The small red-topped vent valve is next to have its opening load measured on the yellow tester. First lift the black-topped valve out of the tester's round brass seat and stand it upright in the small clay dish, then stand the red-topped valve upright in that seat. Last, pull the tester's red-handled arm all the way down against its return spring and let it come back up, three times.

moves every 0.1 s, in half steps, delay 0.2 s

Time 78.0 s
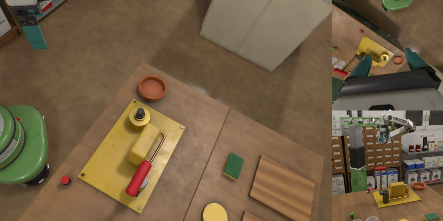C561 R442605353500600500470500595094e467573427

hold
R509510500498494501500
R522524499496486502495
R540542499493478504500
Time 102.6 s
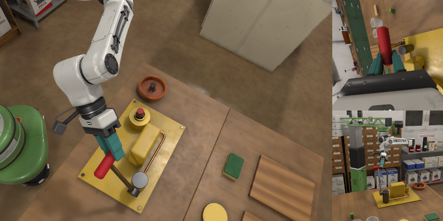C561 R490650294545564438439573531027e478611412

R440586532489500476504e428684539
R454584525491500480500e413664537
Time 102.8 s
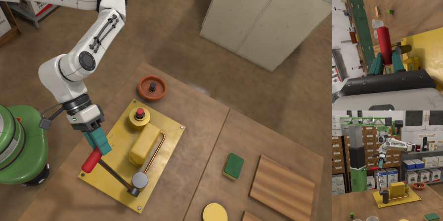C561 R483655297549559436444578529027e476629416

R467574518493500483500e410634535
R477558512497500490500e419600527
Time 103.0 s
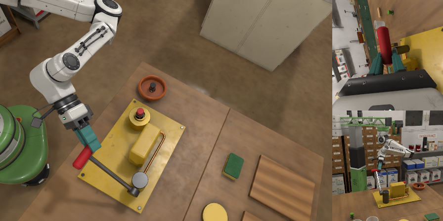C561 R475664302556547432455586523027e469649420

R488542507499500494500e436570516
R495524503e465536507
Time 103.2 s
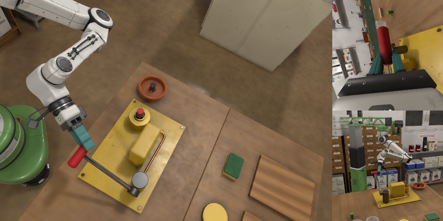C561 R471671304559540430462590520028e459663424

Re489512501
hold
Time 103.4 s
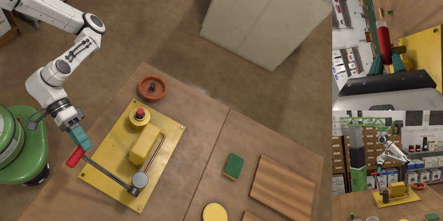C561 R469675305560537429465592518028e452671426

hold
hold
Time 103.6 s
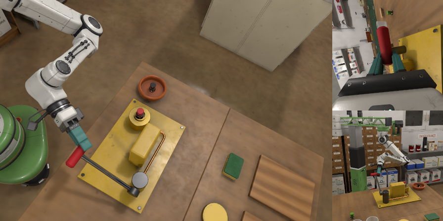C561 R469675305561536429465592518028e450673426

hold
R512492496506498511500
R524468489509498518500e544466467
R541442480511498521500e565440452
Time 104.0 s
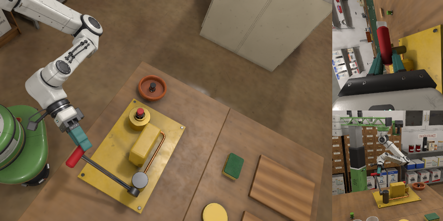C561 R469675305561536429465592518028e450673426

R554430473512500523500e570426444
R566428467513500525500e566418442
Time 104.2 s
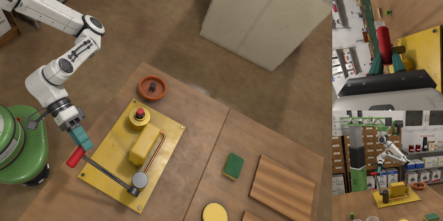C561 R470673304559541430461590520028e455669423

R573434463514500526500e557416442
R580444459514500526500e547420443
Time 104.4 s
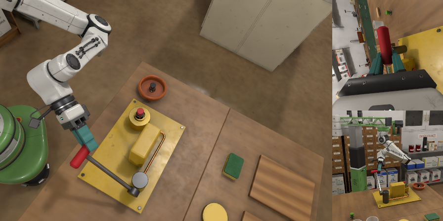C561 R474666302556549433454585524028e462662417

R584452457513500525500e538426443
R587462455513500525500
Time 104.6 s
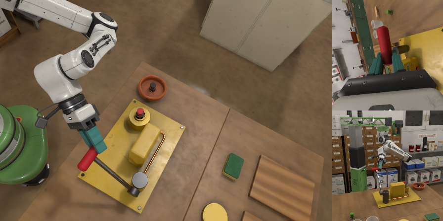C561 R482656298549560436444577529027e469652411

R587472455513500525500
R578484460511500521500
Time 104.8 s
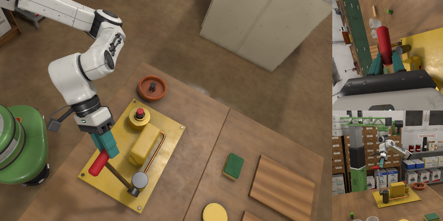C561 R489651295544566439438572532028e473644405

R565492465509502518500
R548498474507500512500
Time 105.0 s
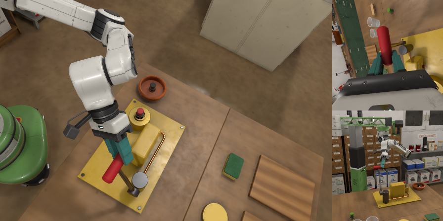C561 R500646289536574443430561536028e475637397

R533502482504502507500
R519504490502502504500
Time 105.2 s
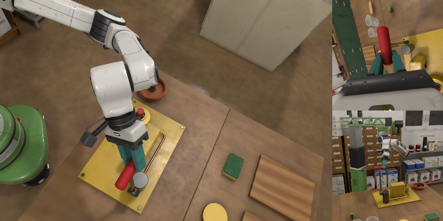C561 R507645285530579446425554538028e476632391

hold
R481506508497502495500e501510518
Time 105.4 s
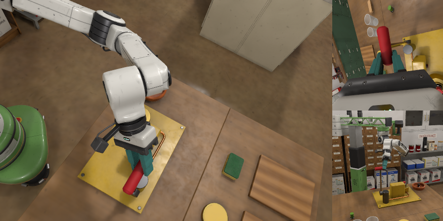C561 R510645284528581448424552539028e476630388

R455508522493502488500e500526546
R430516535491502482500e494546565
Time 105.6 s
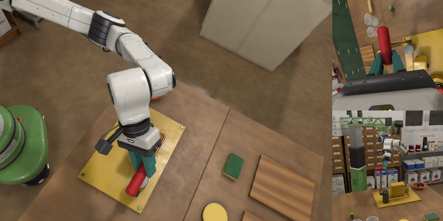C561 R512645283527581448423551540027e476630387

R414526544489500479500e487556568
R409538546490500478500e480562565
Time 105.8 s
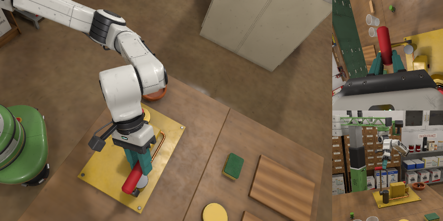C561 R510645284530579446426555538028e476632392

R413548545489500476500e473570564
R418560542488502477500e464574560
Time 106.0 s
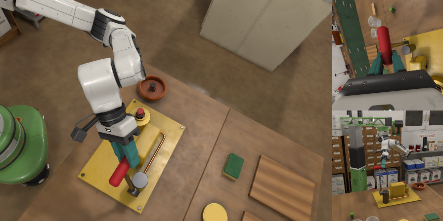C561 R502646288536573442430562536028e475638399

R423568539488502477500e454580559
R432578534489500476500e445586554
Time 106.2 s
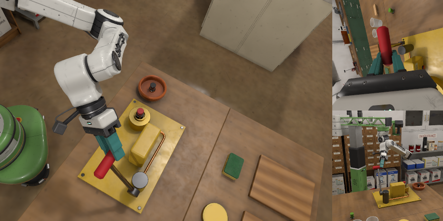C561 R490650294545565438439573531027e472645406

R439586530490500478500e434588554
R454582525491500480500e434578551
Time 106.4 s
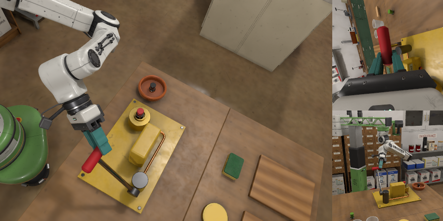C561 R482656298551556435447580527027e468653413

R467572518493500483500e440560544
R477558512494500489500e453540532
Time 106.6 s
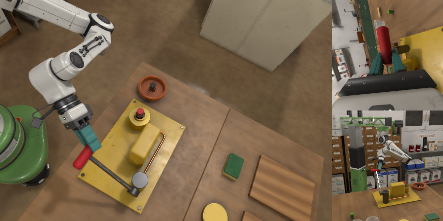C561 R475664302556548432455586523027e461663418

R488542507497500495500
R495526503
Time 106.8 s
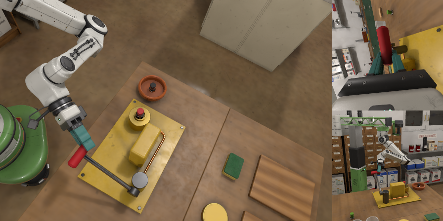C561 R471671304559541431461590520028e454670423

R500514500501500502500
hold
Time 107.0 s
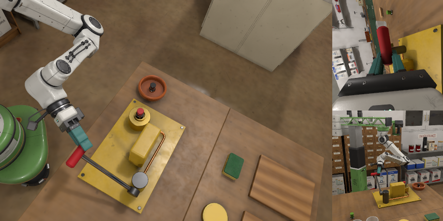C561 R469675305561537430465592518028e451672426

hold
R511492494505500509500
R523468488509500516500e542466468
